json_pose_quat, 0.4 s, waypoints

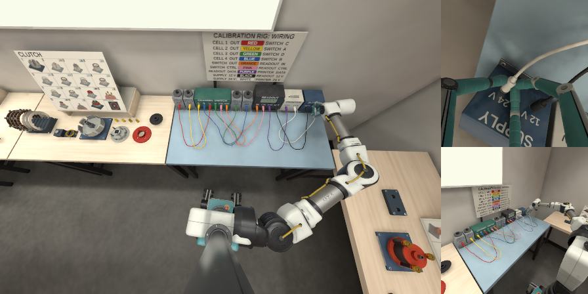R 806 -566 47, 54 -3 -84, -9 99 -10, 5, tips 0 -18 197, 3 4 197, -4 3 198. Base. Camera 114 -3 918, 36 5 -93, 13 -99 -1
{"arm": {"position": [0.806, -0.566, 0.047], "rotation": [0.279, -0.056, 0.958, -0.034], "gripper": 0.005, "thumb": [0.000, -0.018, 0.197], "index": [0.003, 0.004, 0.197], "middle": [-0.004, 0.003, 0.198]}, "base": [0.000, 0.000, 0.000]}

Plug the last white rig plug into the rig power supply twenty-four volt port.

{"arm": {"position": [0.820, -0.562, 0.049], "rotation": [0.282, -0.059, 0.957, -0.034], "gripper": 0.052, "thumb": [0.000, 0.014, 0.184], "index": [-0.036, -0.021, 0.171], "middle": [0.036, -0.021, 0.172]}}
